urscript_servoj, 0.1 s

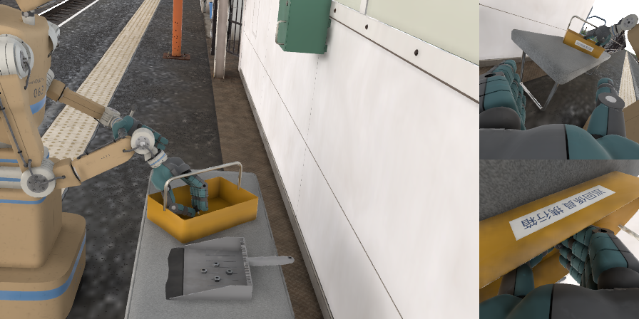R joints 25 1 109 -9 -78 -19, 661 -214 46, 64 -8 -76, 71 45 55, 8, tips 0 -22 180, 43 12 184, 14 12 184, -14 12 184, -43 12 184. L joints -9 46 87 144 -57 -2, 452 343 34, 61 -78 -17, -69 -62 38, 156, tips 0 97 180, 43 -93 183, 14 -93 183, -14 -93 183, -43 -93 183. Torso joints 172. Camera 607 -1820 841, 11 93 -36, 99 -8 9
servoj([0.4315, 0.0095, 1.8971, -0.1598, -1.3606, -0.3386]) # right
rq_move(242) # right
set_thumb([0.000, -0.022, 0.180]) # right
set_index([0.043, 0.012, 0.184]) # right
set_middle([0.014, 0.012, 0.184]) # right
set_ring([-0.014, 0.012, 0.184]) # right
set_little([-0.043, 0.012, 0.184]) # right
servoj([-0.1626, 0.8090, 1.5188, 2.5129, -0.9884, -0.0373]) # left
rq_move(0) # left
set_thumb([0.000, 0.097, 0.180]) # left
set_index([0.043, -0.093, 0.183]) # left
set_middle([0.014, -0.093, 0.183]) # left
set_ring([-0.014, -0.093, 0.183]) # left
set_little([-0.043, -0.093, 0.183]) # left
set_torso([0.172])

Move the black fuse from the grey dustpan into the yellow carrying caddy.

servoj([0.4492, 0.0169, 1.8714, -0.1560, -1.3814, -0.3125]) # right
rq_move(255) # right
set_thumb([0.000, -0.015, 0.178]) # right
set_index([0.043, 0.009, 0.183]) # right
set_middle([0.014, 0.010, 0.182]) # right
set_ring([-0.014, 0.008, 0.182]) # right
set_little([-0.043, 0.009, 0.183]) # right
